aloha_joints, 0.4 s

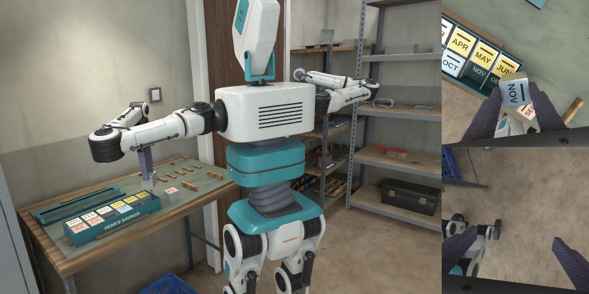R joints 107 84 -84 135 -73 105 -128, 288 -330 219, 0 0 -100, 0 -100 0, 128. L joints 107 109 -98 137 92 -99 92, 244 416 143, 0 -1 -100, 89 -45 1, 46. Torso joints 405. Base. Camera -864 523 566, 89 -34 -29, -37 -93 -6
[1.866, 1.899, -1.718, 2.385, 1.609, -1.723, 1.600, 0.36, 1.866, 1.474, -1.472, 2.348, -1.267, 1.825, -2.226, 1.00, 0.405, 0.000, 0.000, 0.000]

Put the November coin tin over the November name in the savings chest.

[1.754, 2.141, -1.598, 2.394, 1.595, -1.727, 1.990, 0.29, 1.863, 1.475, -1.475, 2.350, -1.272, 1.821, -2.227, 1.00, 0.407, 0.000, 0.000, 0.000]
